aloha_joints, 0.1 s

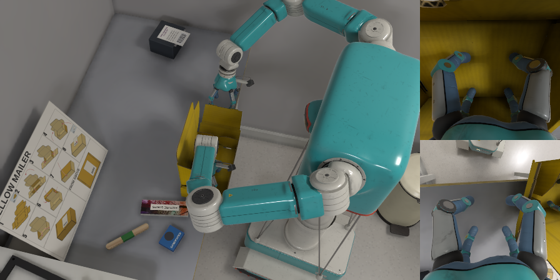R joints 75 42 -87 90 95 -58 5, 462 -109 879, -5 28 -96, 59 78 20, 74, tips 0 -44 123, 43 0 123, 0 44 123, -43 0 123. L joints 69 43 -91 99 74 -66 38, 415 170 815, 0 0 -100, -81 59 0, 87, tips 0 50 123, 50 0 123, 0 -50 123, -50 0 123. Torso joints 495. Base. Camera 145 850 2283, 18 -48 -86, -92 -38 2
[1.204, 0.742, -1.591, 1.721, 1.286, -1.152, 0.659, 0.69, 0.000, 0.050, 0.123, 0.050, 0.000, 0.123, 0.000, -0.050, 0.123, -0.050, 0.000, 0.123, 1.306, 0.731, -1.519, 1.566, 1.652, -1.004, 0.081, 0.58, 0.000, -0.044, 0.123, 0.043, 0.000, 0.123, 0.000, 0.044, 0.123, -0.043, 0.000, 0.123, 0.495, 0.000, 0.000, 0.000]

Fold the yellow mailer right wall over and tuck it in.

[1.191, 0.729, -1.602, 1.699, 1.277, -1.143, 0.656, 0.69, 0.000, 0.050, 0.123, 0.061, 0.000, 0.123, 0.000, -0.050, 0.123, -0.057, 0.000, 0.123, 1.339, 0.689, -1.510, 1.573, 1.641, -1.018, 0.143, 0.59, 0.000, -0.044, 0.123, 0.043, 0.000, 0.123, 0.000, 0.044, 0.123, -0.043, 0.000, 0.123, 0.494, 0.000, 0.000, 0.000]
